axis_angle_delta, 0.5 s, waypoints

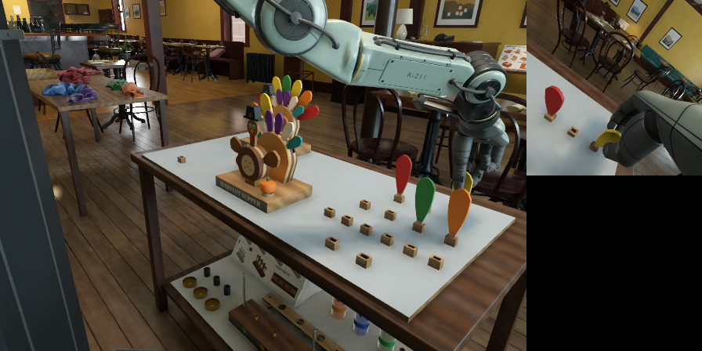R 798 195 120, 0 0 -100, 75 67 0, 24, tips 20 34 149, 30 78 150, 9 78 150, -13 48 80. Base. Camera 370 -538 420, -2 93 -38, 100 2 1

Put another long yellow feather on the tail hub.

position: 0.0 0.1 -0.3; rotation: -0.60 -0.75 0.28 0.7; gripper: 1.6; thumb: 0.0 0.5 0.0; index: 0.0 -0.4 0.0; middle: 0.0 -0.5 0.0; ring: 0.0 0.0 -0.1
base: 0.0 0.0 0.0
